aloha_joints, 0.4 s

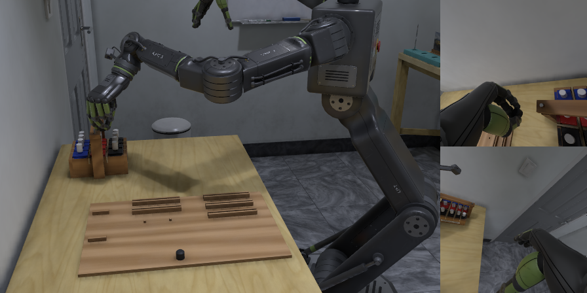R joints 116 10 -80 100 -99 100 -92, 424 52 386, 0 0 -100, 100 0 0, 96, tips 15 -12 123, 21 106 124, 4 106 125, -13 107 122, -28 104 102. L joints 70 54 -62 80 38 -96 82, 567 473 174, 0 3 -100, -42 -91 -2, 1, tips 15 -37 123, 24 -62 125, 5 -44 123, -10 -43 56, -22 -41 51. Torso joints 427. Base. Camera -165 1526 611, 33 -87 -37, -93 -36 0
[1.230, 0.948, -1.089, 1.395, 0.662, -1.676, 1.423, 0.01, 0.015, -0.037, 0.123, 0.024, -0.062, 0.125, 0.005, -0.044, 0.123, -0.010, -0.043, 0.056, -0.022, -0.041, 0.051, 2.026, 0.171, -1.393, 1.743, -1.735, 1.744, -1.601, 1.00, 0.015, -0.012, 0.123, 0.021, 0.106, 0.124, 0.004, 0.106, 0.125, -0.013, 0.107, 0.122, -0.028, 0.104, 0.102, 0.427, 0.000, 0.000, 0.000]

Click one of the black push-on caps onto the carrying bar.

[1.272, 0.797, -1.103, 1.222, 0.610, -1.615, 1.352, 0.00, 0.018, -0.062, 0.113, 0.021, -0.042, 0.117, 0.005, -0.041, 0.122, -0.010, -0.042, 0.056, -0.021, -0.041, 0.051, 2.027, 0.168, -1.392, 1.743, -1.734, 1.745, -1.598, 1.00, 0.015, -0.012, 0.123, 0.021, 0.106, 0.124, 0.004, 0.106, 0.125, -0.013, 0.107, 0.122, -0.028, 0.104, 0.102, 0.427, 0.000, 0.000, 0.000]
